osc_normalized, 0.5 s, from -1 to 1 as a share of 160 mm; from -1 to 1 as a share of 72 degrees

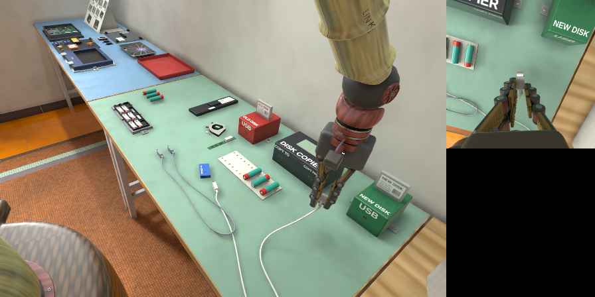R 630 122 126, -1 1 -100, 63 -78 -1, 15. Base. Camera 277 -204 578, 25 75 -61, 96 -29 3

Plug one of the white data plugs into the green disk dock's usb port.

[0.429, -0.206, -0.394, 0.000, 0.002, -0.224, 0.88, 0.000, 0.000, 0.000]
